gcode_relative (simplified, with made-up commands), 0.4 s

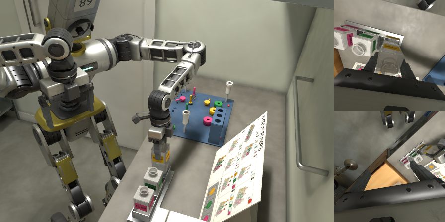R 364 -175 404, 0 0 -100, 0 100 0, 110. L 434 102 147, 13 -4 -99, -49 87 -10, 54. Base. Camera 1006 -431 920, -58 55 -60, 67 74 5

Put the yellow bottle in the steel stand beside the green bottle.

T2 G91 G1 X-5.1 Y1.9 Z-10.6 A0.3 B0.3 C0.0 S49.5
